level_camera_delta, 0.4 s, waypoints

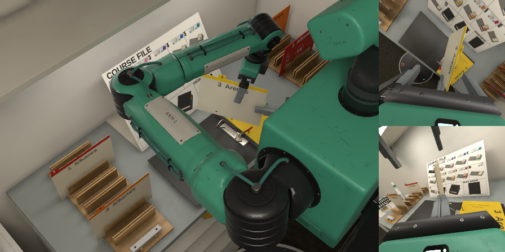R 215 1062 879, -95 8 31, 32 18 93, 0. L 152 947 876, -17 98 5, 27 0 96, 110. Base. Camera 2086, 0 79 61, 100 0 0

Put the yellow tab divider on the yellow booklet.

R551515530459517518501 L503509504500504500500 B500500500
